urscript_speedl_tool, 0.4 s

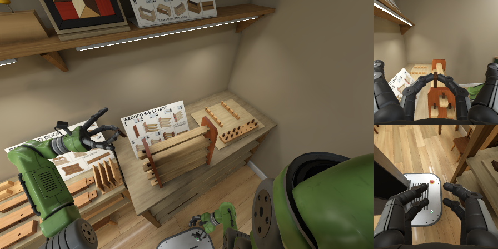R 46 1022 97, -67 71 -22, -31 0 95, 30, tips 18 -23 146, 18 23 146, -18 23 146, -18 -23 146. L -267 397 338, 90 0 44, 44 0 -90, 126, tips 18 101 130, 18 -101 130, -18 -10 146, -18 10 146. Base. Head -18 48. Camera 1666, 0 74 67, 100 0 0

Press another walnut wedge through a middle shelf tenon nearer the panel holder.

speedl(in_tool([-0.003, 0.002, -0.001, 0.00, 0.00, 0.00]), a=5) # right
rq_move(195) # right
set_thumb([0.000, 0.000, 0.000]) # right
set_index([0.000, 0.000, 0.000]) # right
set_middle([0.000, 0.000, 0.000]) # right
set_ring([0.000, 0.000, 0.000]) # right
speedl(in_tool([-0.001, -0.003, 0.005, 0.00, 0.00, 0.00]), a=5) # left
rq_move(0) # left
set_thumb([0.000, 0.000, 0.000]) # left
set_index([0.000, 0.000, 0.000]) # left
set_middle([0.000, 0.000, 0.000]) # left
set_ring([0.000, 0.000, 0.000]) # left
set_base([0.001, -0.001, 0.001])
set_head([0.00, 0.00])
